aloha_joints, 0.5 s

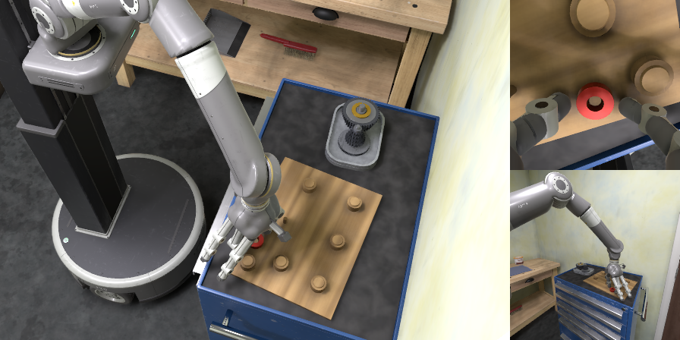R joints 22 51 -12 85 -1 52 72, 600 -316 33, 0 0 -100, -58 -82 0, 48, tips 0 -37 176, 30 124 157, 0 35 178, -30 124 157. Torso joints 924. Base. Camera 739 -867 1210, -13 52 -84, 97 25 0
[0.390, 0.894, -0.205, 1.490, -0.011, 0.912, 1.263, 0.32, 0.000, -0.037, 0.176, 0.030, 0.124, 0.157, 0.000, 0.035, 0.178, -0.030, 0.124, 0.157, 0.924, 0.000, 0.000, 0.000]

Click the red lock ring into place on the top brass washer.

[0.391, 0.901, -0.205, 1.483, -0.009, 0.910, 1.263, 0.16, 0.000, -0.024, 0.176, 0.030, 0.124, 0.158, 0.000, 0.023, 0.178, -0.030, 0.124, 0.158, 0.924, 0.000, 0.000, 0.000]
